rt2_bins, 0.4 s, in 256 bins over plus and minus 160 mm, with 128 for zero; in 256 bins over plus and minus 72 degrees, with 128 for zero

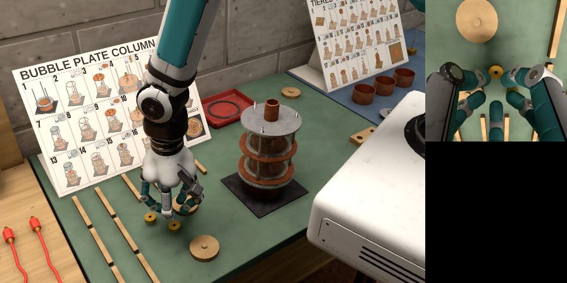R 476 141 78, -1 0 -100, 95 31 -1, 29, tips 0 -24 145, 21 -7 145, 12 17 145, -13 18 145, -21 -6 145. Base. Camera 38 544 679, 51 -62 -60, -77 -64 0

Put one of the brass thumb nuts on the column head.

0 128 128 90 128 128 128 209 128 127 129 128 128 128 129 130 129 128 128 128 126 128 129 128 128 128
